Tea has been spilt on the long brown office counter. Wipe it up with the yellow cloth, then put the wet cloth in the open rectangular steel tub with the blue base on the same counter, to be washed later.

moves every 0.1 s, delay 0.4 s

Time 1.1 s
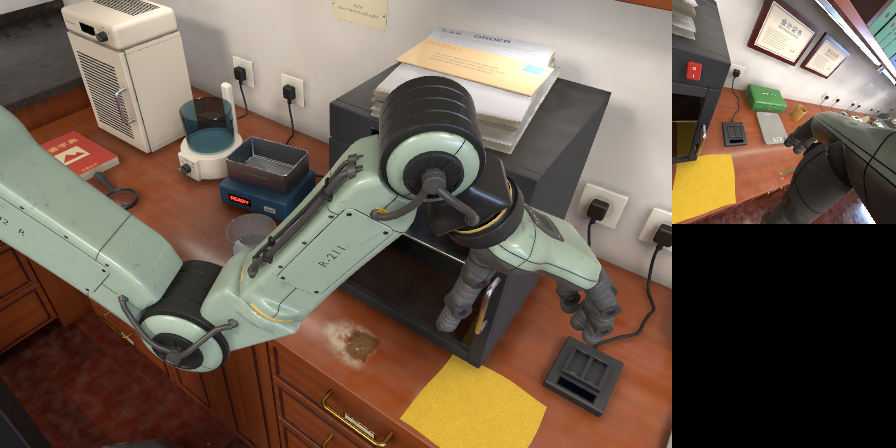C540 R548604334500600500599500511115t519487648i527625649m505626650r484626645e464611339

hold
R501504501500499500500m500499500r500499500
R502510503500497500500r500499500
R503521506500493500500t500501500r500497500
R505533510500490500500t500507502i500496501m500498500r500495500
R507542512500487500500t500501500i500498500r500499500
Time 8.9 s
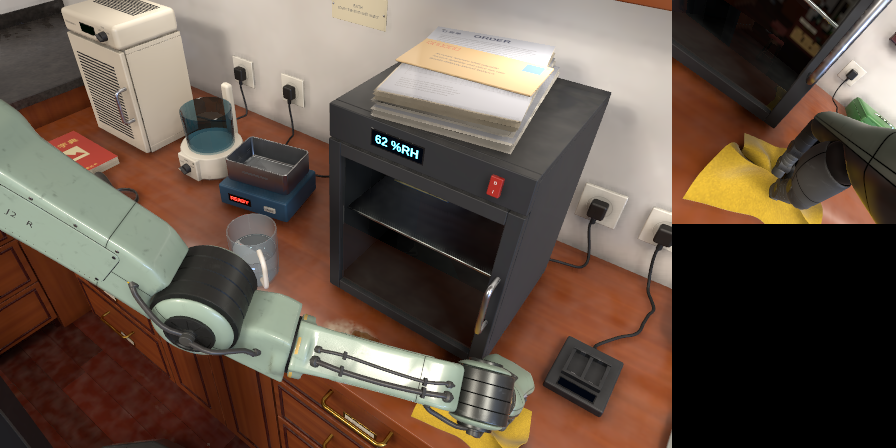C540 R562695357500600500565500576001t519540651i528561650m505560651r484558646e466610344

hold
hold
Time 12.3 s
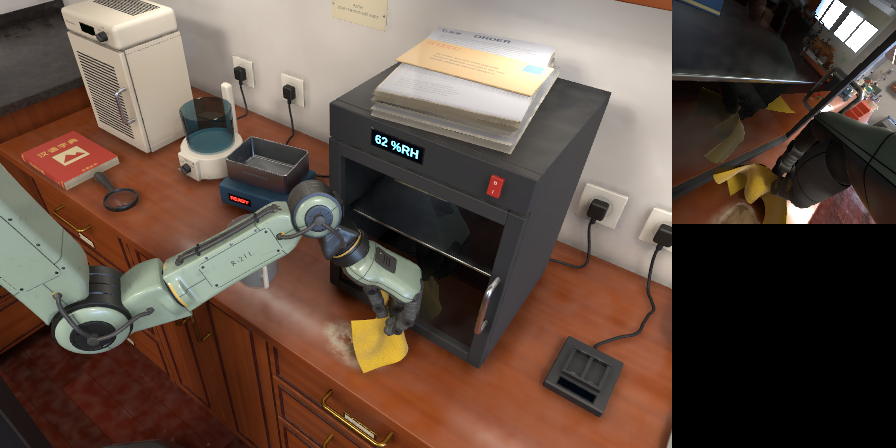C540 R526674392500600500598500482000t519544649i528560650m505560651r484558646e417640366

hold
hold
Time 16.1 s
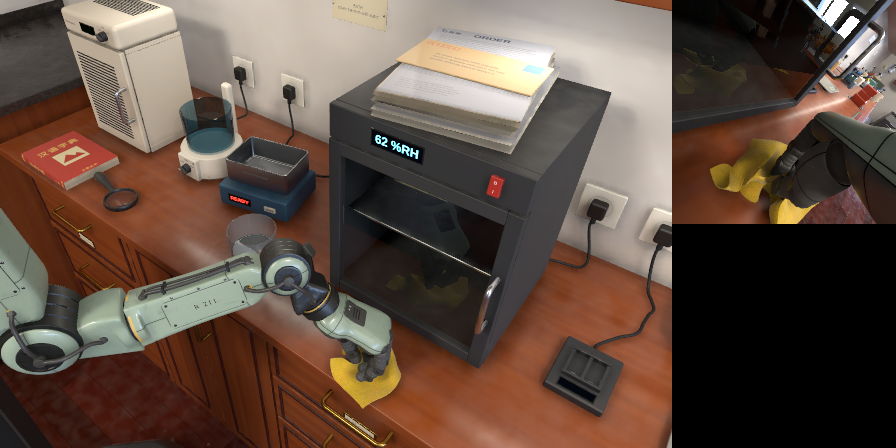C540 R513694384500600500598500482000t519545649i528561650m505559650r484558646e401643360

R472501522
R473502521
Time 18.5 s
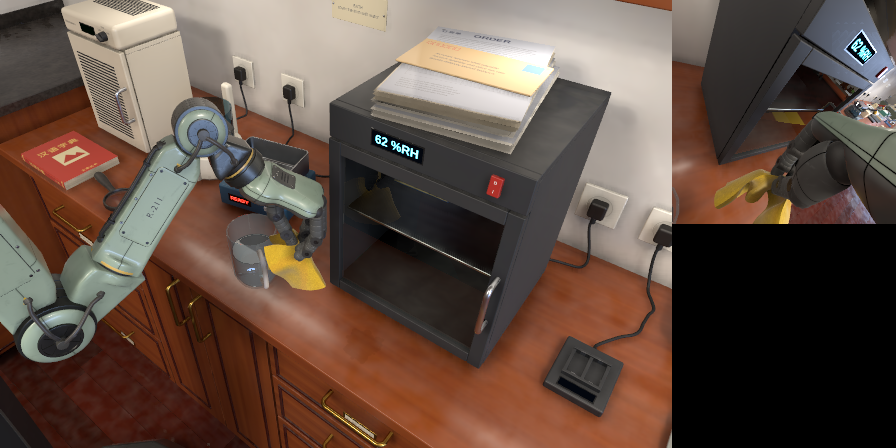C540 R486644410501600501600499502000t519545649i528561650m505559650r484558646e402643365

R483490546500489501500
R484493548500488501500
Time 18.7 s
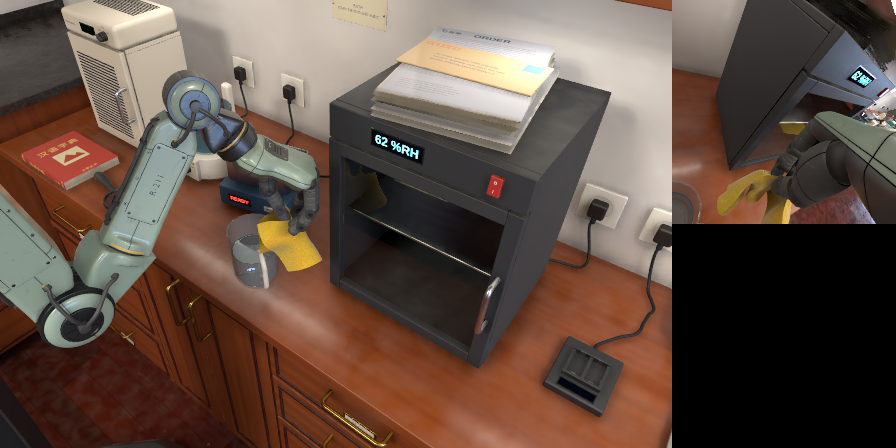C540 R483637418501600500600499510000t519545649i528561650m505559650r484558646e407642370

R486496549501487501500
R488499549501487500500
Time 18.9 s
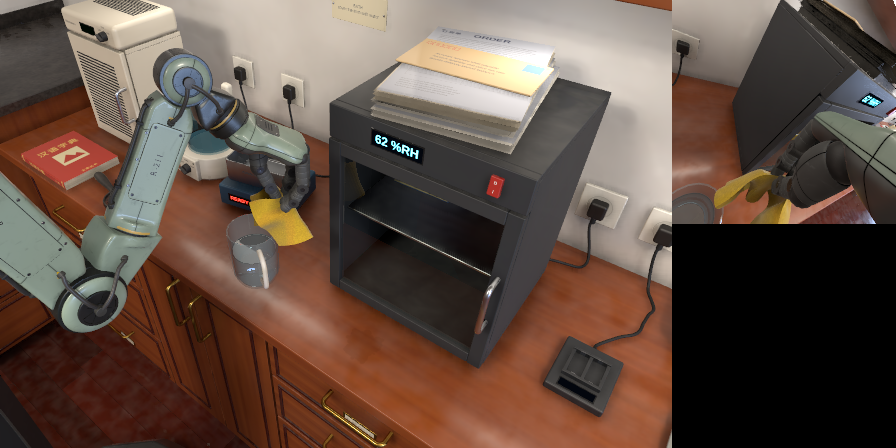C540 R478633427500600500598500518000t519545649i528561650m505559650r484558646e410640375

R489502549501486500500
R490504549501485500500
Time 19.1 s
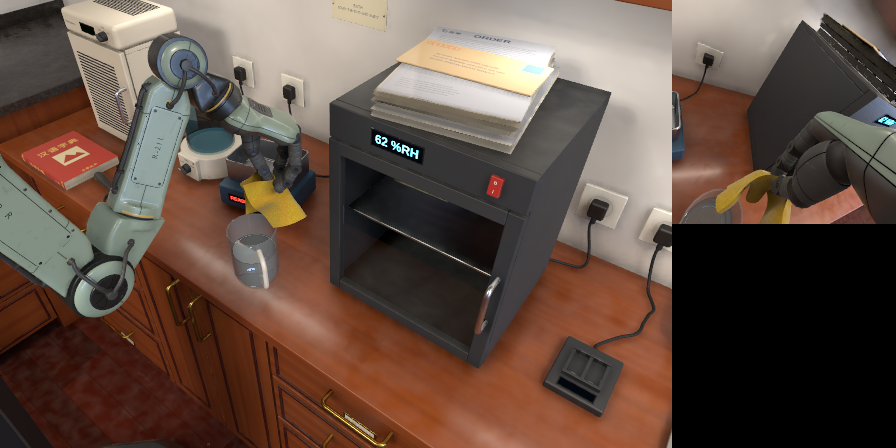C540 R474631438500600499596500526000t519545649i528561650m505559650r484558646e411639381

R492506549501485500500
R493507550501485500500
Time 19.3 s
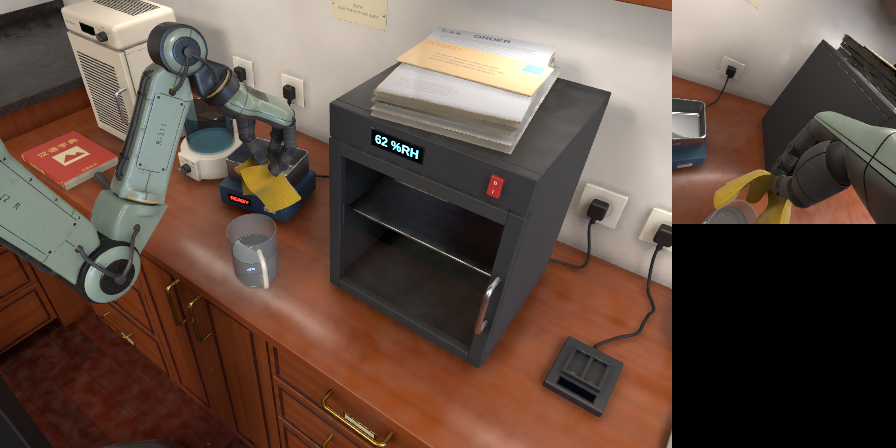C540 R471630449500600499593500536000t519545649i528561650m505559650r484558646e412637386

R494508549501486500500
R493508549502486500500
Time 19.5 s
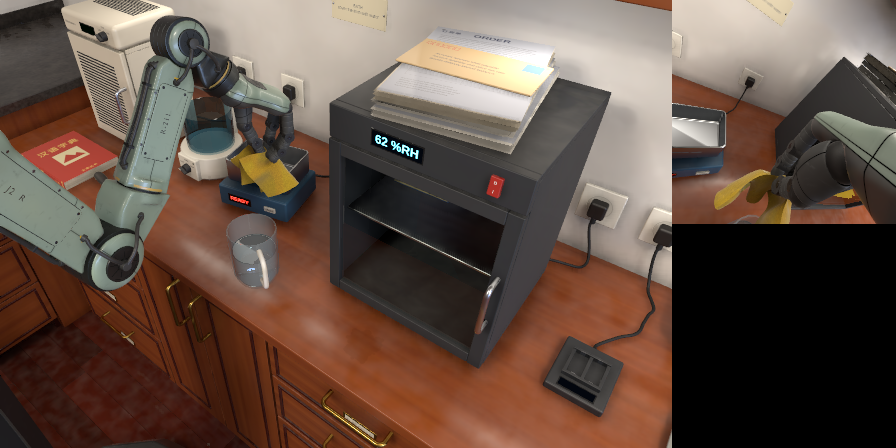C540 R469631459500600499589500546000t519545649i528561650m505559650r484558646e412636391

R493508549502485500500
R493508549501485500500
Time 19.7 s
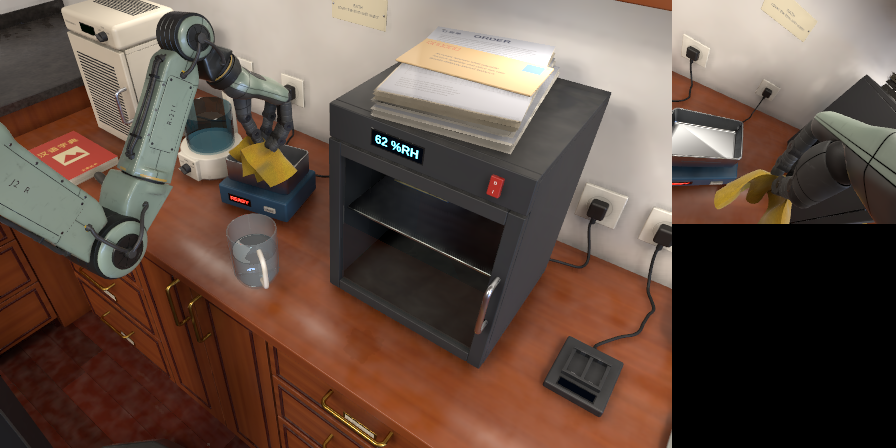C540 R467632470500600499583501556000t519545649i528561650m505559650r484558646e413634395

R494507545501487500500
R495506540502488500500
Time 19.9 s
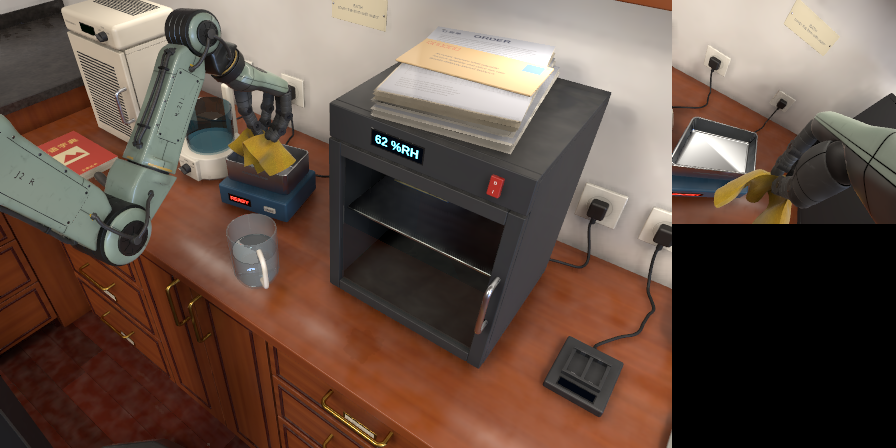C540 R465634481500600499577501564000t519545649i528561650m505559650r484558646e414632400

R496505529502491500500
R498502517502495500500
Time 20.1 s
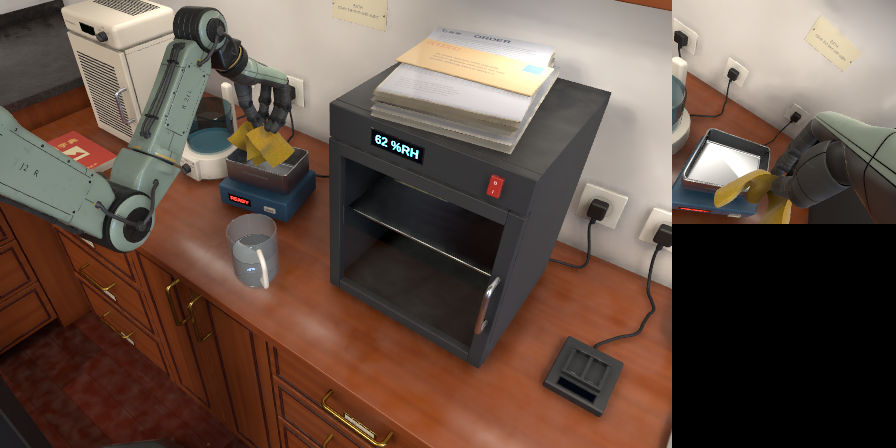C540 R464636492500600499568501573000t519545649i528561650m505559650r484558646e415629404

R500501507
hold
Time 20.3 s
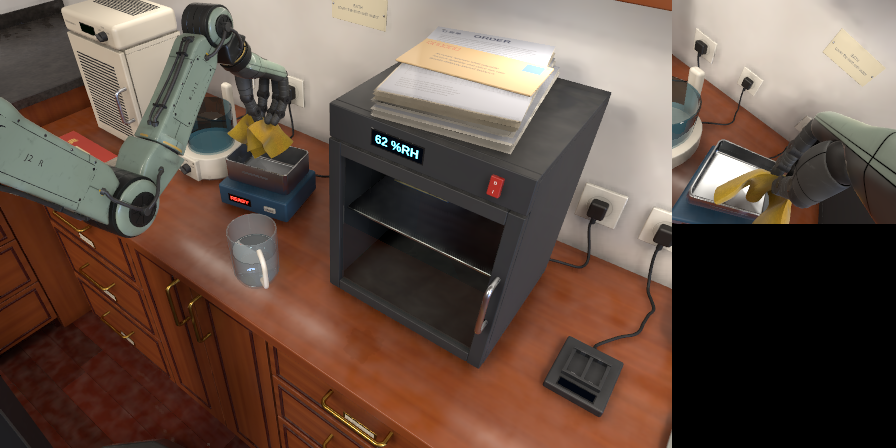C540 R462638504500600498559501581000t519545649i528561650m505559650r484558646e416624411

hold
hold
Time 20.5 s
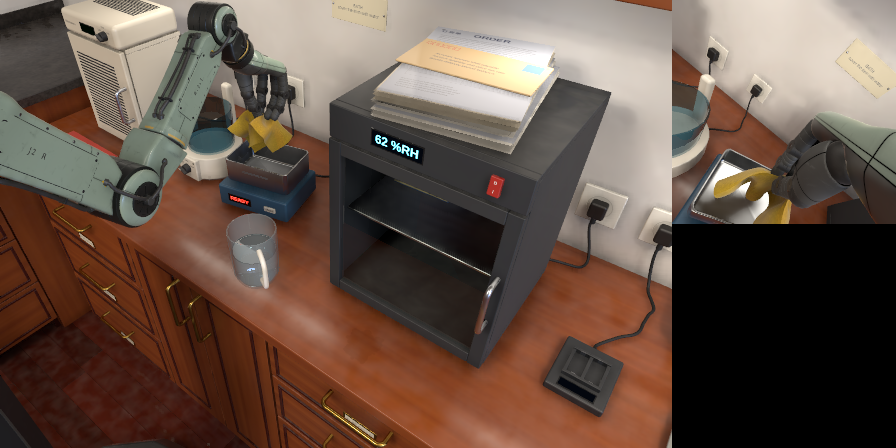C540 R461639508500600499556501583000t519545649i528561650m505559650r484558646e417623412

hold
R500499500
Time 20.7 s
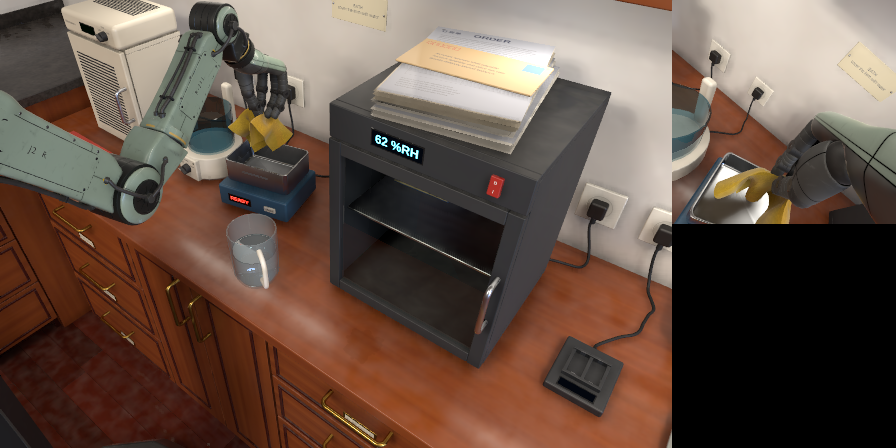C540 R461639509500600500555500583000t519545649i528561650m505559650r484558646e417623413

hold
hold
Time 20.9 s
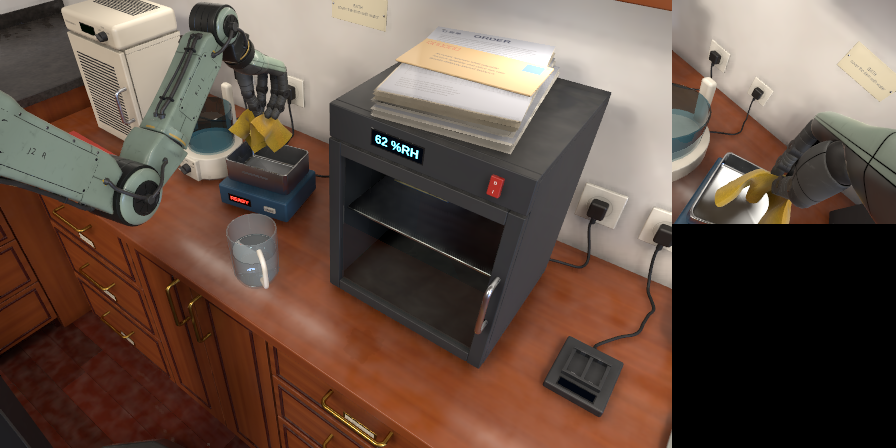C540 R461639509500600500555500583000t519545649i528561650m505559650r484558646e417623413

hold
hold
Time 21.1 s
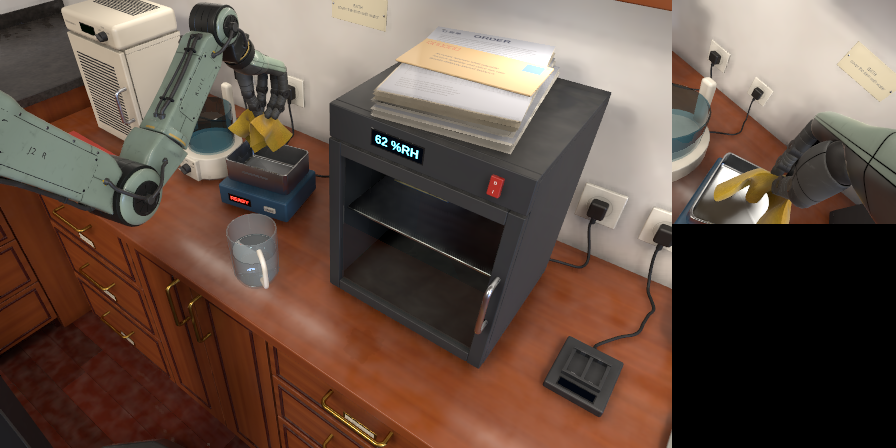C540 R461639509500600500556500583000t519545649i528561650m505559650r484558646e417623413

hold
hold
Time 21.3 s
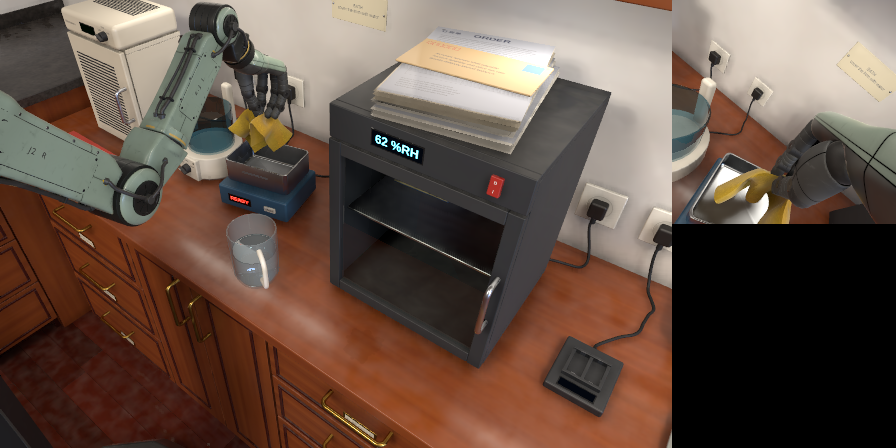C540 R461639509500600500556500583000t519545649i528561650m505559650r484558646e417623413

hold
hold
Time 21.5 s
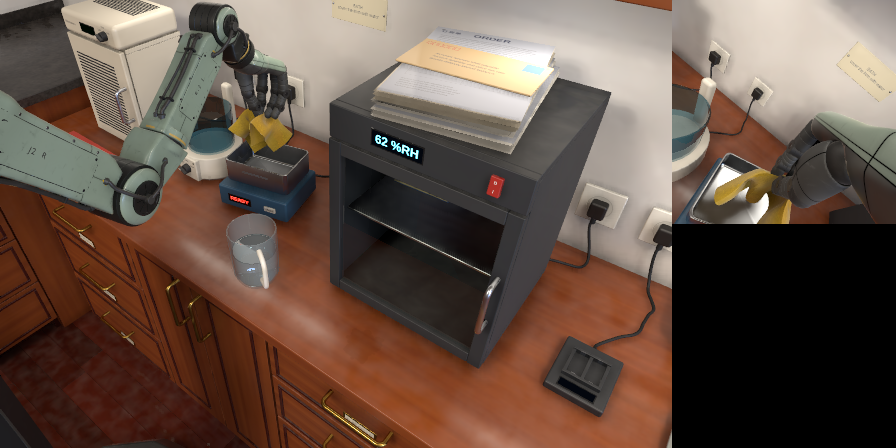C540 R461638509500600500556500583000t519545649i528561650m505559650r484558646e417623413

hold
hold
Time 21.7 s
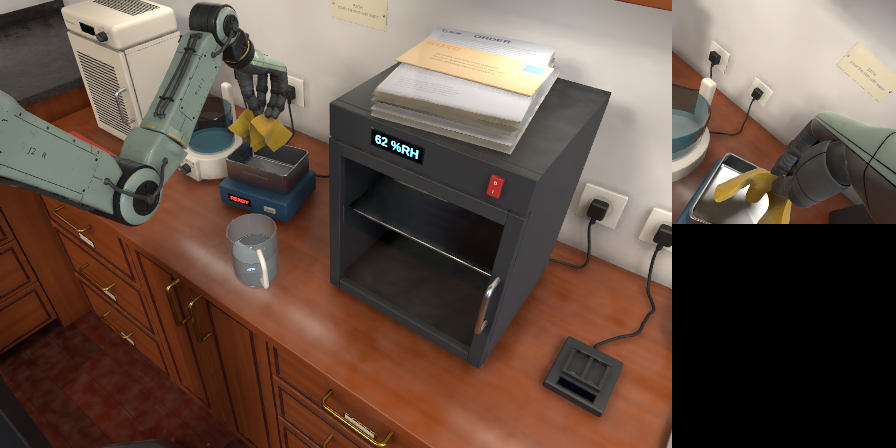C540 R461639509500600500556500583000t519545649i528561650m505559650r484558646e417623413

R501505503
R503512507
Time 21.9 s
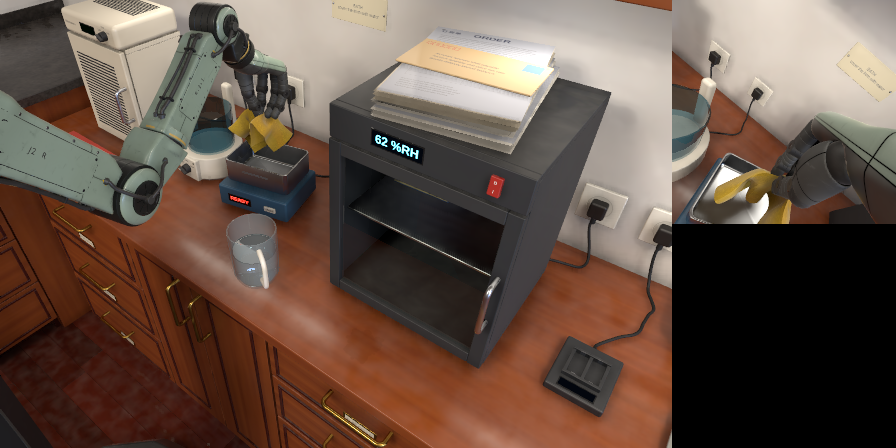C540 R461638509500600500556500583000t519545649i528561650m505559650r484558646e417623413

R505520510
R505527511
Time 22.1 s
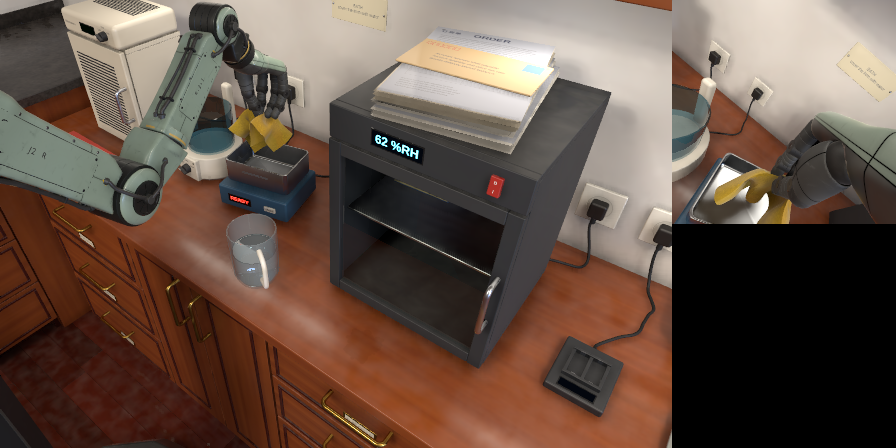C540 R461639509500600500556500583000t519545649i528561650m505559650r484558646e417623413

R503531507
R501532502
